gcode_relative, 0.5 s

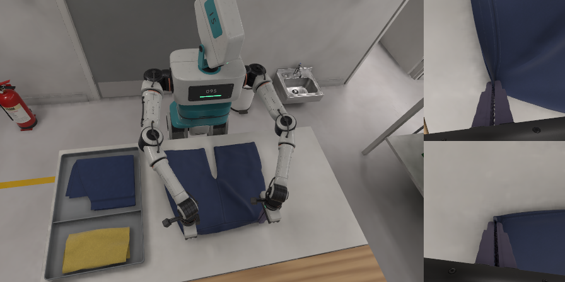R 658 -166 24, 10 4 -99, -99 -1 -10, 3. L 655 173 24, 10 -3 -99, -99 0 -10, 3. Base. Camera 940 -250 1194, -53 20 -83, 20 97 11

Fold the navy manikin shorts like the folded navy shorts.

T1 G91 G1 X4.3 Y-0.4 Z3.9 A0.0 B0.0 C0.0 S36.1
T2 G91 G1 X3.9 Y0.0 Z4.4 A0.0 B0.0 C0.0 S36.1
